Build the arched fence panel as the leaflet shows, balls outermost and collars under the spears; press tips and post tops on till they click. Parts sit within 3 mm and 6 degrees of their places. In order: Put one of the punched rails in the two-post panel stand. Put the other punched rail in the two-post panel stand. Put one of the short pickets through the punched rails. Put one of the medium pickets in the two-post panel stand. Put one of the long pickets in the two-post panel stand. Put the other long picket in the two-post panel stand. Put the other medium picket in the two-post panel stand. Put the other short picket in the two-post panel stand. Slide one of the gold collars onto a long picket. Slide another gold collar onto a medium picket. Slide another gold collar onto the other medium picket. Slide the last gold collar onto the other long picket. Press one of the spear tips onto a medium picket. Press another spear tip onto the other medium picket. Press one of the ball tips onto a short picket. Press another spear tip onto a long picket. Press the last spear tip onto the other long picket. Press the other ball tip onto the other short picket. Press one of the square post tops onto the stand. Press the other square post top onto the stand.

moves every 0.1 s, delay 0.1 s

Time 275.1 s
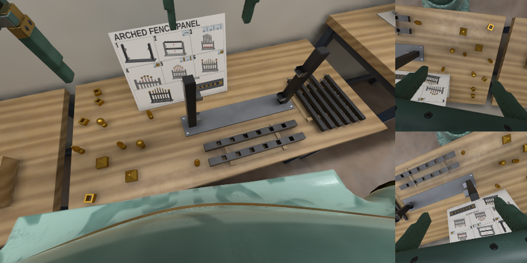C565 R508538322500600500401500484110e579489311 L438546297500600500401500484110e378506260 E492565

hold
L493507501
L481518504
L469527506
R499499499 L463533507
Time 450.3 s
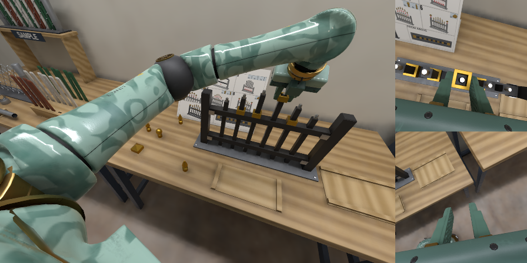C544 R641539230529586542583500444028e615536151 L567563361515586548594502467028e489535334 E535544

L500530500
L499539500
L499538500
L499529500
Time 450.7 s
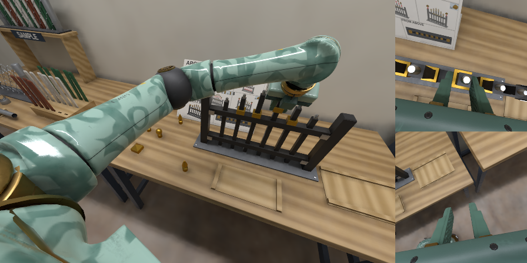C544 R641539230529586542583500444028e615536151 L567575361515586548594502467028e488541335 E535544

L500518499
L500508499
hold
hold
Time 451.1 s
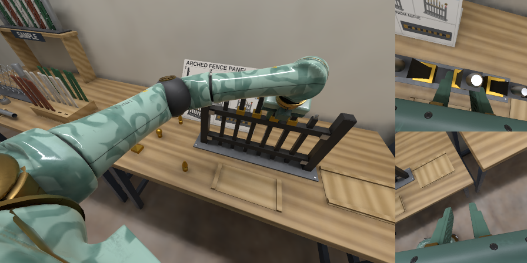C544 R641539230529586542583500444028e615536151 L567582361515586548594502467028e487546335 E535544

L499499500500500500516
hold
hold
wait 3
L495493486
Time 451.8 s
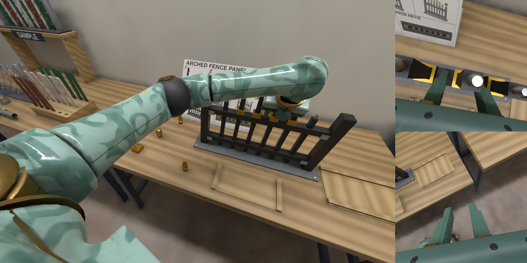C544 R641539230529586542583500444028e615536151 L567582361515586548594502467044e487546335 E535544

L488488472
L475487469500499500500
L463491477499497500500
L454497493499496500500
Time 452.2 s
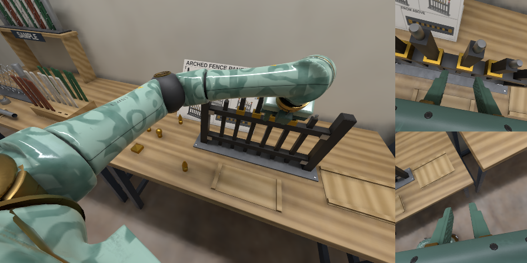C544 R641539230529586542583500444028e615536151 L562579352516586549594502467044e483544337 E535544

L448504507499495501500
L446509515499495501500
L445509517499495501500
L446509517499495501500e449508504
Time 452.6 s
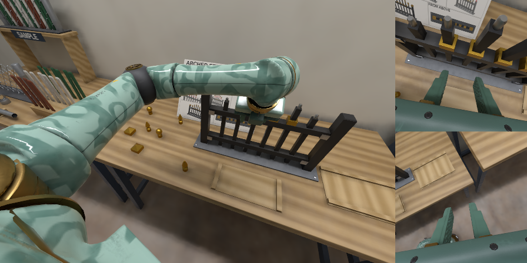C544 R641539230528586542583500444028e615536151 L542579352513586549596501472044e465543342 E535544

L446509517500494501500
L446511518500494501500
L447511519499495500500
L447511520499495500500
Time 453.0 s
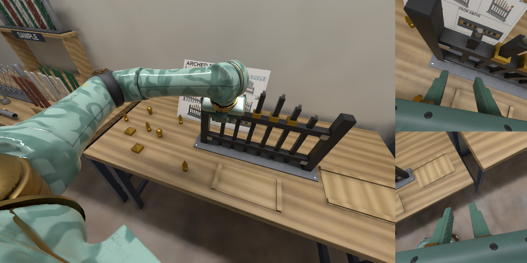C544 R641539230528586542583500444028e615536151 L520584359509586550598501480044e444546343 E535544

L448511520500495501500
L448512520500495501500
L449512521500495500500
L450512522500495500500
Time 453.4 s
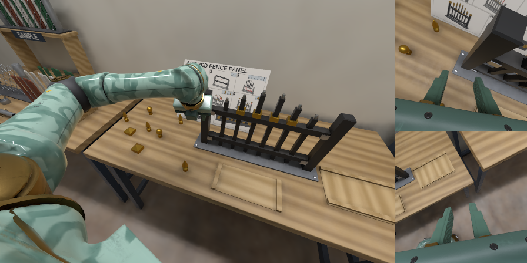C544 R641539230529586542583500444028e615536151 L497588367506587549599501487044e423548337 E535544

L450512523500495500500
L450512523500495500500
L451512524501495500500
L452512525501495500500
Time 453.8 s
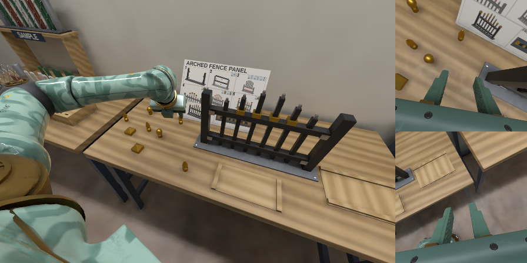C544 R641539230529586542583500444028e615536151 L476594377502587549600501494044e406546328 E535544

L452513525500496500500
L453513526500496500500
L453513527500495500500
L453513527500495500500
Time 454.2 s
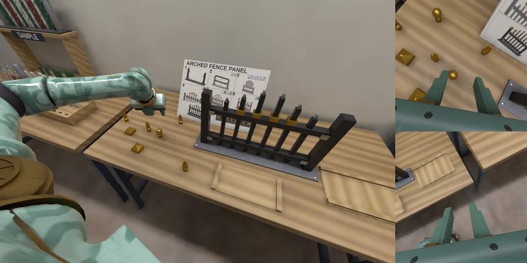C544 R641539230529586542583500444028e615536151 L456600387499587550600501500044e397542320 E535544

L454514528500495500500
L455513528501496500500
L455513529501496500500
L455514529501495500500
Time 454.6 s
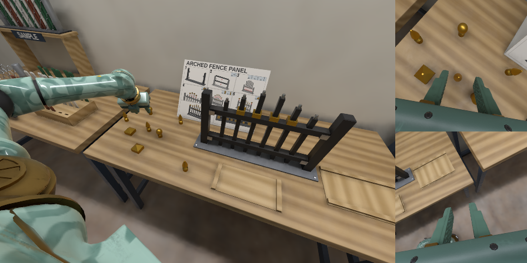C544 R641539230529586542583500444028e615536151 L436606399496587549600501507044e394541318 E535544

L455514529500495500500
L456514529500495500500
L457514529500495500500
L462513527501496500500
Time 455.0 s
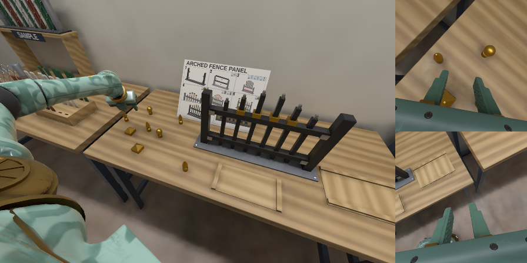C544 R641539230529586542583500444028e615536151 L417611411493587549599501513044e396544320 E535544

L468510522501497500500
L482506513
hold
L501500500
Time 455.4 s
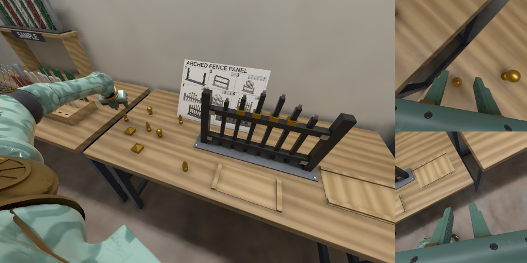C544 R641539230529586542583500444028e615536151 L403616420491587549598501518044e402549324 E535544

hold
hold
hold
L500511499e503501503
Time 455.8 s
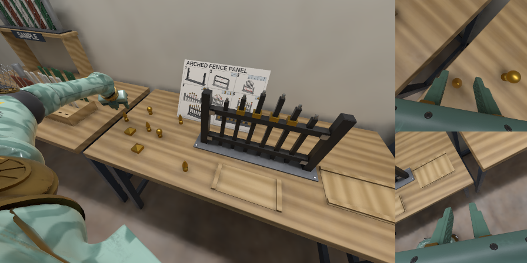C544 R641539230529586542583500444028e615536151 L403616420490587549598501518044e402549324 E535544

L499522499
L500527499500499500500
L500527498
L500525499
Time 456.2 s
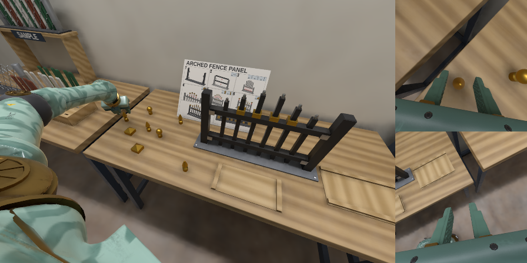C544 R641539230529586542583500444028e615536151 L403625420490587549598501518044e404551325 E535544

L500522499
L500513500
L499504500
hold
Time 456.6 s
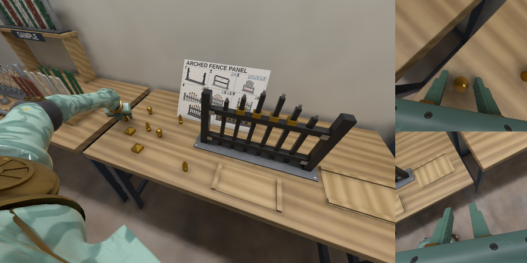C544 R641539230529586542583500444028e615536151 L403632420490587549598501518044e407556327 E535544

hold
L500500500500500500460
L500500500500500500460
L500499499500500500470
hold
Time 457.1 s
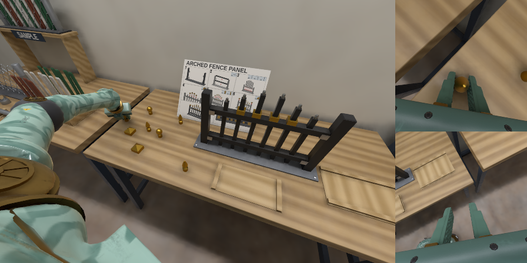C544 R641539230529586542583500444028e615536151 L403632420490587549598501519021e407556327 E535544

L500492500
L500478500
L500467500
L499463499
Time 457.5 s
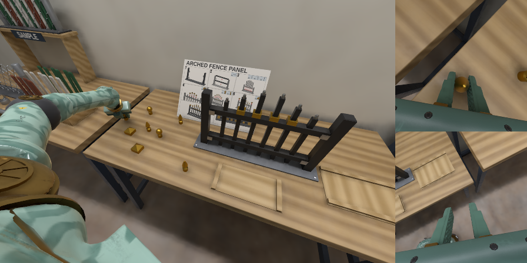C544 R641539230529586542583500444028e615536151 L403629420490587549598501518021e405553326 E535544

L500472500
L500486500
hold
hold
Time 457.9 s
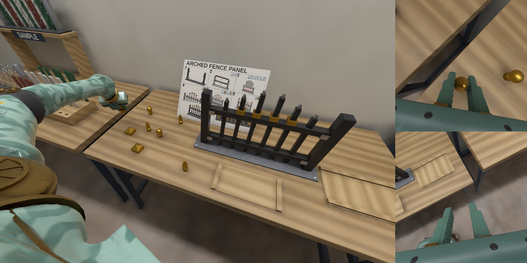C544 R641539230529586542583500444028e615536151 L403617420490587549598501519021e402549324 E535544

hold
L514493492500502500500
L528486483500504500500
L538481477500505500500
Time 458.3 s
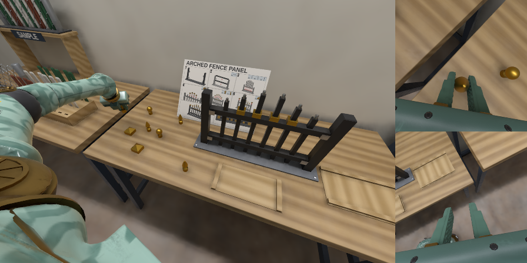C544 R641539230529586542583500444028e615536151 L407616418491587549599501517021e401548323 E535544

L543480474500505500500
L546480473499505500500
L546479473499505499500
L546479473499506499500
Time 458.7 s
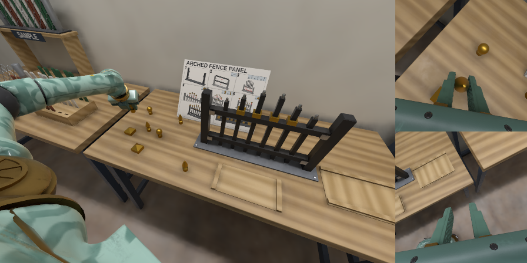C544 R641539230529586542583500444028e615536151 L425608407494587550599502510021e395542319 E535544

L546479473499506500500
L546480474499505500500
L546479474500505500500
L546479473500506500500
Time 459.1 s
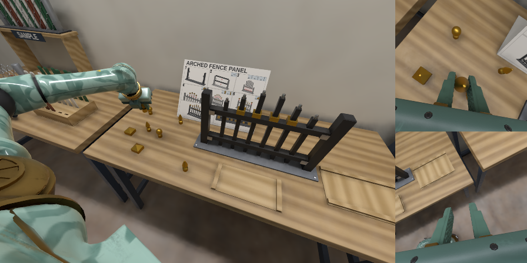C544 R641539230529586542583500444028e615536151 L444599397498587550600501502021e395541318 E535544

L546479473499506500500
L547480473499505500500e513502513
L547480473500505500500
L547478473500506500500
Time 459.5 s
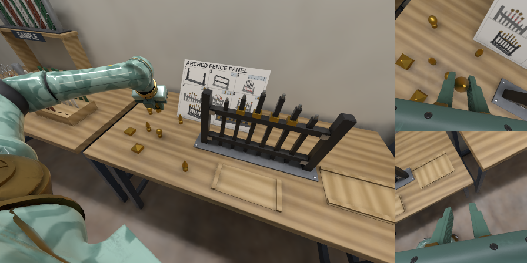C544 R641539230529586542583500444028e615536151 L464590386502587550600501494021e399542322 E535544

L546479472499506500500
L546479474499505500500
L547479475500505500500
L548479477500506500500
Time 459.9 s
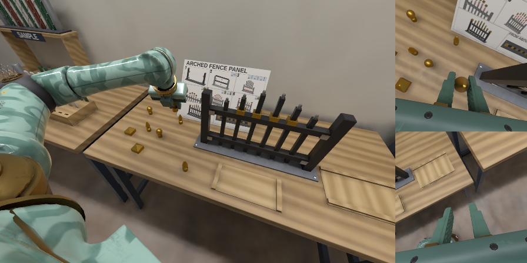C544 R641539230529586542583500444028e615536151 L483582375506587549599501487021e409544330 E535544

L548479478500506500500
L549479481500505500500
L550480484500505500500
L551480487500506499500
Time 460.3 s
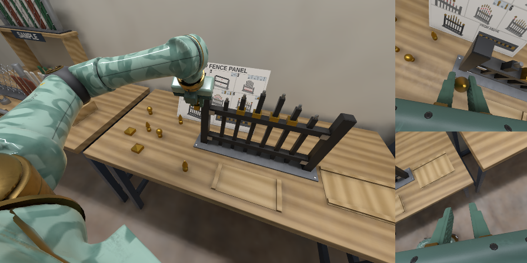C544 R641539230529586542583500444028e615536151 L504573367509587549598502479021e426542339 E535544

L551479490500506499500
L551479494500506500500
L551480497500505500500
L546482500500505499500
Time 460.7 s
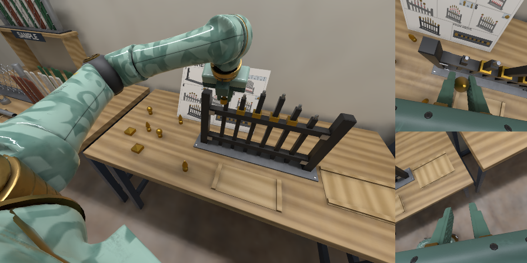C544 R641539230529586542583500444028e615536151 L526565364513587547596502471021e447538343 E535544

L537485501500504499500
L521491501
L507497501501501499500
hold
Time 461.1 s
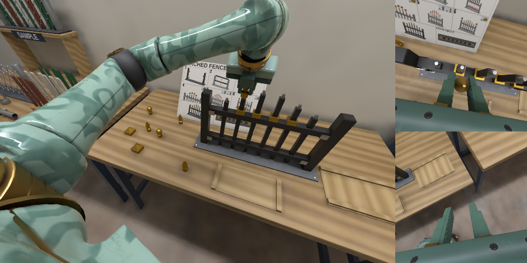C544 R641539230529586542583500444028e615536151 L539560364515587547594501467021e462534343 E535544

hold
hold
hold
L503500509
L506501518
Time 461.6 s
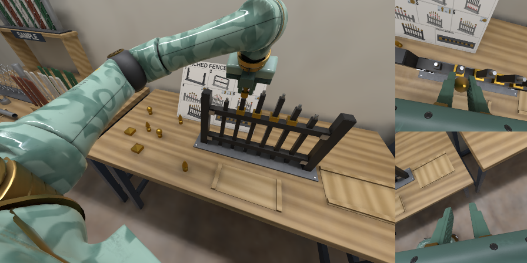C544 R641539230529586542583500444028e615536151 L539560365516587547594501466021e462535343 E535544

L506503518
L504503512
L502503505
L500503501
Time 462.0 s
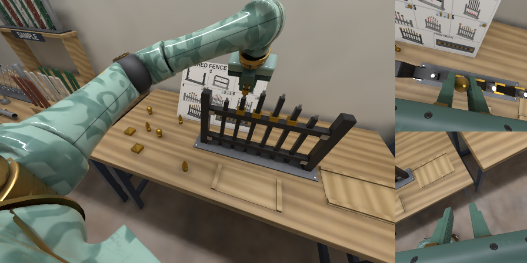C544 R641539230529586542583500444028e615536151 L541561371515587547594501466021e464537343 E535544

L500506499
L499508500
L499505500
hold
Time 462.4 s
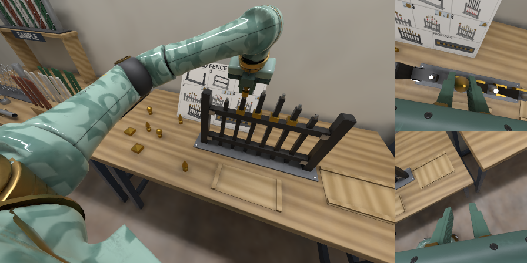C544 R641539230529586542583500444028e615536151 L541563372516587547594501466021e464539343 E535544

hold
L500505500
L500509500
L500512499
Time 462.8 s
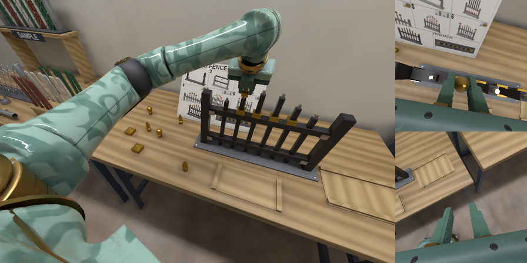C544 R641539230529586542583500444028e615536151 L541564372516587547594501466021e464539343 E535544

L499514500
L499513500499500501500
hold
L500505501
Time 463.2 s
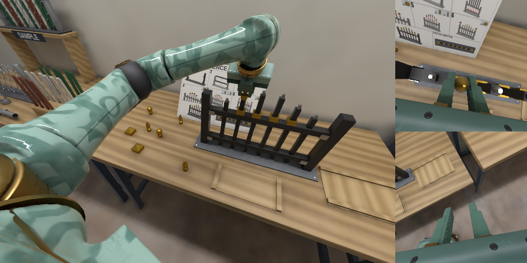C544 R641539231529586542583500444028e616536152 L541566372516586548594501466021e464541343 E535544

L500501501
hold
L500500500
hold
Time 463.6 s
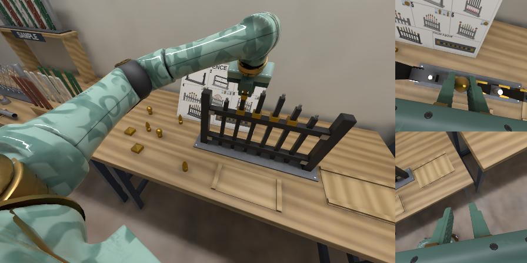C544 R641539230529586542583500444028e615536151 L541566372516587547594501466021e464540343 E535544

hold
L500500500500500500521
hold
hold
L499500499
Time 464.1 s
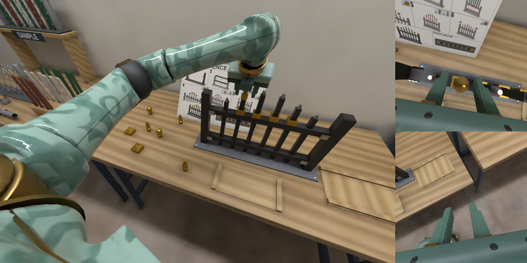C544 R641539230529586542583500444028e615536151 L541566372516587547594501466042e464540343 E535544

hold
hold
hold
L494493486
L488488471500499500500
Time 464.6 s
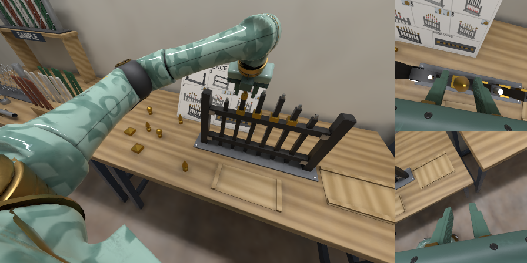C544 R641539230529586542583500444028e615536151 L541566371516587547594501466042e464540343 E535544

L479493464500496500500
L472505465500492501500
L466522475499488501500
L464536485499484501500
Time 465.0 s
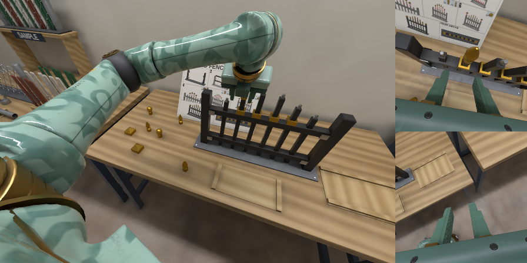C544 R641539230529586542583500444028e615536151 L534564358513586549596501472042e458535343 E535544

L463543490499483500500
L463543491499483500500
L463542490499483501500
L463543490500482501500
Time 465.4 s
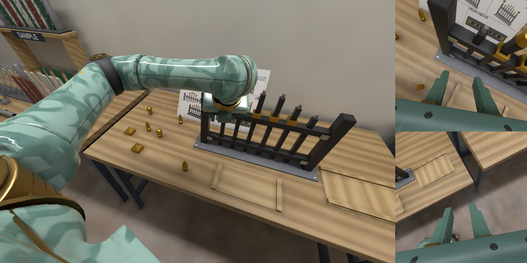C544 R641539230529586542583500444028e615536151 L519580353503586550600500494042e448538343 E535544

L463543490500483501500
L464542490499483501500
L464542489499483500500
L465541490500483500500
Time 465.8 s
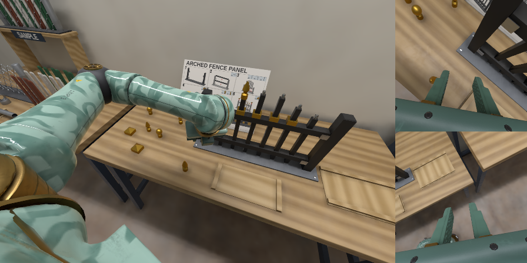C544 R641539230529586542583500444028e615536151 L503599348489587549598501519042e441544343 E535544

L468537490500485500500
L473531492500487501500e488517495
L483518495
L494506498500497500500
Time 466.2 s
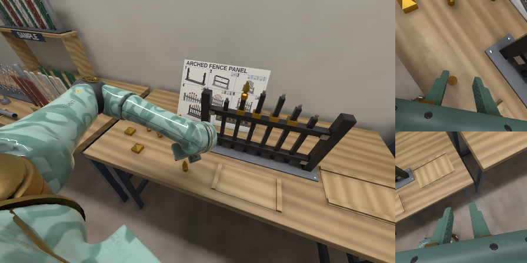C544 R641539230529586542583500444028e615536151 L490614344479587545591501541042e435551340 E535544

hold
hold
L500511499
L500522499500501500500
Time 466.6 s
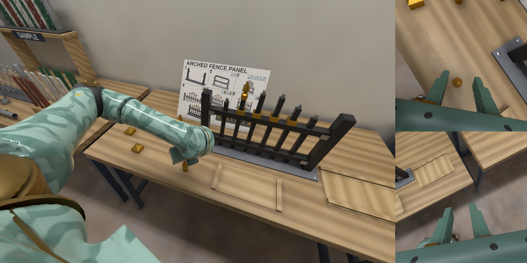C544 R641539230529586542583500444028e615536151 L489616344478586545590501543042e434552340 E535544

L499527499
L499526499
L500524499
L500521499
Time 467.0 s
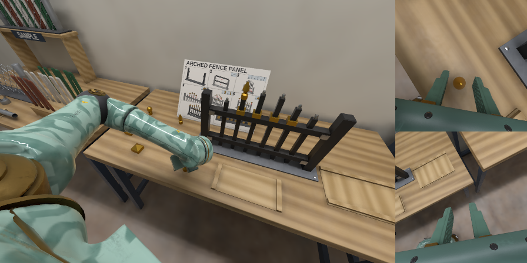C544 R641539230529586542583500444028e615536151 L488626343478586545590501543042e435558339 E535544

L500513500
hold
hold
hold
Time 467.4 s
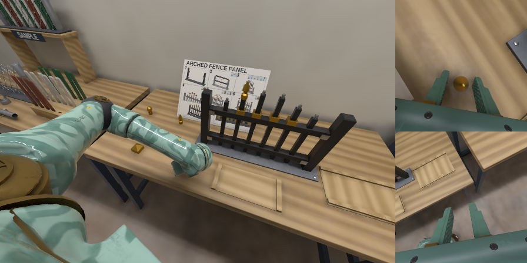C544 R641539230529586542583500444028e615536151 L489632343478586545591501543042e435562338 E535544

hold
L500499499500500500460
L500499499500500500460
L500500500500500500470
hold
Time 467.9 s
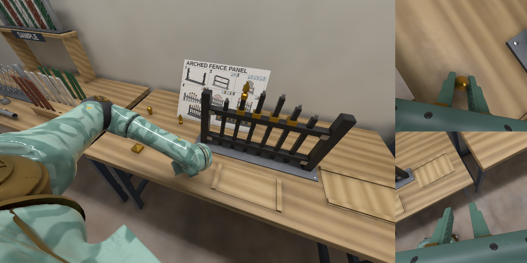C544 R641539230529586542583500444028e615536151 L489632343478586545591501542021e435561338 E535544

L499497500
L499485500
L500472500
L501465499
L500466500
